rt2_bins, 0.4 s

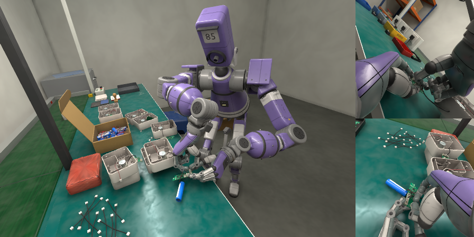R 674 8 44, 12 27 -95, 39 -90 -21, 0, tips 18 38 106, 19 54 108, 6 43 67, -10 42 60. L 669 15 43, 42 -89 -17, -91 -41 -7, 8, tips 14 -43 123, 15 -77 126, 4 -55 124, -10 -40 66. Camera 1087 201 479, -79 -42 -45, -42 90 -9

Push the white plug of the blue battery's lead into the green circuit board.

0 128 128 128 128 128 128 254 128 128 128 128 128 128 128 128 128 128 128 128 128 128 128 128 128 128 255 128 128 128 128 128 128 128 128 128 128 128 128
